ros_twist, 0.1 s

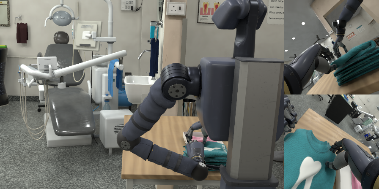R 540 45 89, 2 5 -100, 25 97 5, 43, tips 15 18 125, 21 76 126, 4 76 125, -12 77 122, -27 78 109. L 377 73 102, 87 -6 -49, -49 3 -87, 21, tips 15 -29 124, 21 -65 125, 4 -65 125, -13 -65 122, -28 -67 109. Base. Camera -1201 388 705, 98 -3 -21, -3 -100 3

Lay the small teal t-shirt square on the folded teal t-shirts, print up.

right_twist: {linear: {x: 0.000, y: 0.000, z: 0.000}, angular: {x: 0.00, y: 0.00, z: 0.00}}
right_gripper: {position: 0.044}
right_thumb: {thumb_x: 0.000, thumb_y: 0.000, thumb_z: 0.000}
right_index: {index_x: 0.000, index_y: 0.000, index_z: 0.000}
right_middle: {middle_x: 0.000, middle_y: 0.000, middle_z: 0.000}
right_ring: {ring_x: 0.000, ring_y: 0.000, ring_z: 0.000}
right_little: {little_x: 0.000, little_y: 0.000, little_z: 0.000}
left_twist: {linear: {x: -0.035, y: -0.004, z: 0.030}, angular: {x: 0.00, y: 0.49, z: 0.01}}
left_gripper: {position: 0.021}
left_thumb: {thumb_x: 0.000, thumb_y: 0.000, thumb_z: 0.000}
left_index: {index_x: 0.000, index_y: 0.000, index_z: 0.000}
left_middle: {middle_x: 0.000, middle_y: 0.000, middle_z: 0.000}
left_ring: {ring_x: 0.000, ring_y: 0.000, ring_z: 0.000}
left_little: {little_x: 0.000, little_y: 0.000, little_z: 0.000}
cmd_vel: {linear: {x: 0.000, y: 0.000}, angular: {z: 0.00}}
